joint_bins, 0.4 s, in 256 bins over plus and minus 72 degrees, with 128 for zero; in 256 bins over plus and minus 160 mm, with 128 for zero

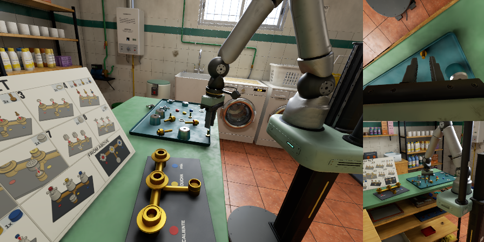R joints -1 24 0 129 -1 28 41, 427 10 932, 0 0 -100, 62 78 0, 24. Torso joints 573. Base. Camera 578 654 1210, -5 -92 -39, -100 2 8

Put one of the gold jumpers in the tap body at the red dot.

128 133 128 129 128 122 128 55 128 128 128 128
